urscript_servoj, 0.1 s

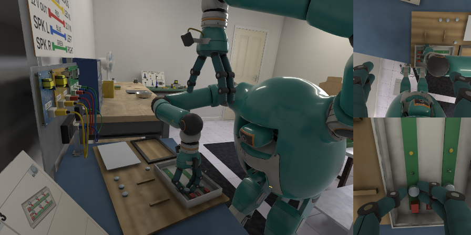R joints 94 43 -68 114 78 -93 -92, 412 -40 31, -1 0 -100, -100 -3 1, 18, tips 0 -17 146, 12 17 147, -12 18 147. L joints 145 51 -75 89 -57 106 -15, 437 44 381, 0 0 -100, 0 -100 0, 126, tips 0 75 145, 12 -74 147, -12 -74 147. Torso joints 389. Base. Camera 732 414 445, -48 -83 -28, -87 48 7
servoj([1.6458, 0.7531, -1.1848, 1.9862, 1.3672, -1.6227, -1.6040]) # right
rq_move(219) # right
set_thumb([0.000, -0.017, 0.146]) # right
set_index([0.012, 0.017, 0.147]) # right
set_middle([-0.012, 0.018, 0.147]) # right
servoj([2.5294, 0.8913, -1.3018, 1.5461, -1.0009, 1.8443, -0.2568]) # left
rq_move(0) # left
set_thumb([0.000, 0.075, 0.145]) # left
set_index([0.012, -0.074, 0.147]) # left
set_middle([-0.012, -0.074, 0.147]) # left
set_torso([0.389])
set_base([0.000, 0.000, 0.0000])

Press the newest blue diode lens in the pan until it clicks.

servoj([1.6515, 0.7550, -1.1793, 1.9892, 1.3753, -1.6281, -1.6021]) # right
rq_move(217) # right
set_thumb([0.000, -0.018, 0.146]) # right
set_middle([-0.012, 0.017, 0.147]) # right
